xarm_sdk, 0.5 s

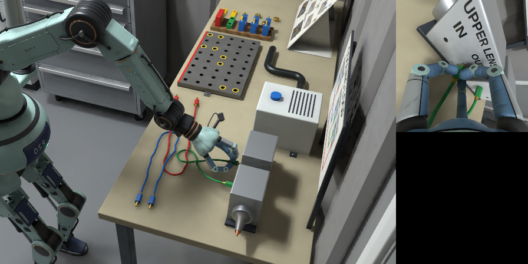R 731 61 61, 86 -3 -51, 22 -88 42, 9, tips 0 -16 133, 3 2 128, -15 8 132. Base. Camera 839 -858 1053, -18 70 -69, 96 28 4
arm.set_servo_cartesian([730.8, 60.8, 61.3, 140.6, -49.1, 45.7])
arm.set_gripper_position(52)
arm.move_thumb(0.0, -16.5, 132.7)
arm.move_index(3.0, 1.6, 127.6)
arm.move_middle(-15.0, 8.2, 132.3)
base.move(0.0, 0.0, 0.0)

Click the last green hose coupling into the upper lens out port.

arm.set_servo_cartesian([735.6, 60.3, 62.4, 140.3, -49.3, 45.9])
arm.set_gripper_position(0)
arm.move_thumb(0.0, -14.9, 132.0)
arm.move_index(2.4, 1.0, 127.3)
arm.move_middle(-12.8, 6.8, 131.2)
base.move(0.2, 0.0, 0.0)
